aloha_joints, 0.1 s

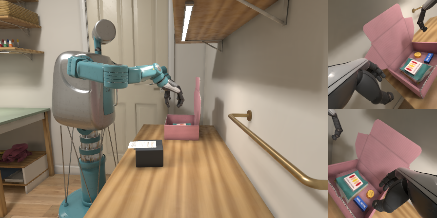R joints 90 42 -82 114 53 -67 67, 537 -100 194, 1 18 -98, 98 20 4, 40, tips 15 20 124, 21 75 125, 4 75 125. L joints 78 58 -66 113 64 -62 42, 538 206 195, -1 -17 -98, -96 28 -4, 44, tips 15 -16 125, 21 -75 126, 4 -75 125. Torso joints 261. Base. Camera 551 -1184 378, -6 98 -19, 100 6 0
[1.354, 1.017, -1.159, 1.978, 1.118, -1.081, 0.733, 0.46, 0.015, -0.016, 0.125, 0.021, -0.075, 0.126, 0.004, -0.075, 0.125, 1.566, 0.740, -1.431, 1.986, 0.927, -1.171, 1.174, 0.41, 0.015, 0.020, 0.124, 0.021, 0.075, 0.125, 0.004, 0.075, 0.125, 0.261, 0.000, 0.000, 0.000]

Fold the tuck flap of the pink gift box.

[1.385, 0.971, -1.123, 1.942, 1.174, -1.097, 0.789, 0.38, 0.015, -0.021, 0.124, 0.021, -0.072, 0.125, 0.004, -0.074, 0.126, 1.599, 0.845, -1.401, 1.973, 1.054, -1.083, 1.117, 0.41, 0.015, 0.020, 0.124, 0.021, 0.075, 0.125, 0.004, 0.075, 0.125, 0.261, 0.000, 0.000, 0.000]
